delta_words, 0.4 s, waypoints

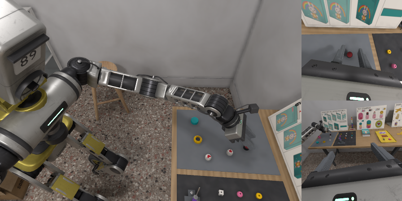R -324 406 19, 96 29 -2, 2 -13 -99, 110. L 331 635 352, 68 69 -26, -36 0 -93, 39. Base. Camera 691, -4 74 67, 100 6 0

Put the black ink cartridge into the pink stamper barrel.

R right 0 L down 3 tipaway 0 open 1
